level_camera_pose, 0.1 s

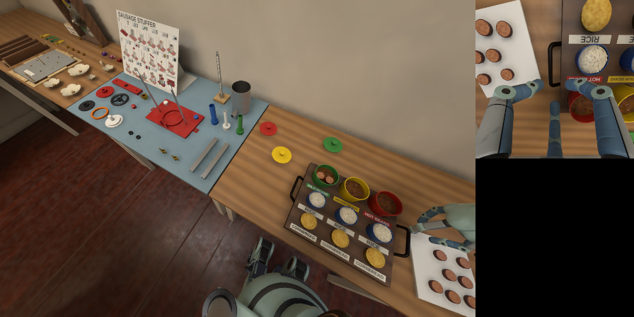R 552 512 40, -7 99 -10, -50 5 86, 40, tips 0 -28 147, 24 14 147, -24 14 147. Base. Camera 613, 0 88 48, 100 0 0
R638628260493599490450505586040t500500500i500500500m500500500 B500500500

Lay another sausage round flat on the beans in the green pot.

R649629252497600495450503587040m500499500
